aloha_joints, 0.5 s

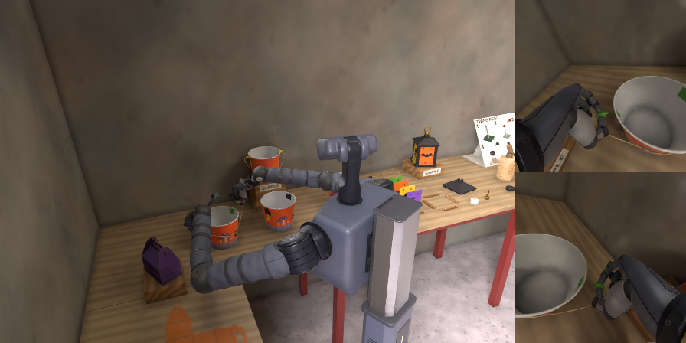R joints 73 21 -68 68 50 -59 45, 730 -68 145, 8 20 -98, 99 9 10, 1, tips 18 34 106, 19 56 108, 6 45 63, -10 43 55, -22 42 51. L joints 60 36 -54 86 43 -60 61, 702 166 147, 18 -38 -91, -97 -21 -10, 1, tips 18 -34 107, 19 -55 109, 7 -45 63, -10 -43 56, -22 -42 51. Torso joints 648. Base. Camera -526 875 1063, 68 -59 -43, -68 -73 -7
[1.049, 0.628, -0.941, 1.493, 0.743, -1.053, 1.068, 0.01, 0.018, -0.034, 0.107, 0.019, -0.055, 0.109, 0.007, -0.045, 0.063, -0.010, -0.043, 0.056, -0.022, -0.042, 0.051, 1.282, 0.367, -1.194, 1.191, 0.864, -1.022, 0.793, 0.01, 0.018, 0.034, 0.106, 0.019, 0.056, 0.108, 0.006, 0.045, 0.063, -0.010, 0.043, 0.055, -0.022, 0.042, 0.051, 0.648, 0.000, 0.000, 0.000]

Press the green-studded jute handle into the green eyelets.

[1.030, 0.607, -0.958, 1.455, 0.731, -1.021, 1.034, 0.00, 0.020, -0.053, 0.095, 0.023, -0.036, 0.096, 0.007, -0.045, 0.063, -0.010, -0.044, 0.056, -0.021, -0.042, 0.051, 1.255, 0.335, -1.217, 1.183, 0.764, -1.032, 0.899, 0.00, 0.019, 0.042, 0.103, 0.020, 0.048, 0.104, 0.006, 0.045, 0.063, -0.011, 0.043, 0.056, -0.022, 0.042, 0.051, 0.648, 0.000, 0.000, 0.000]
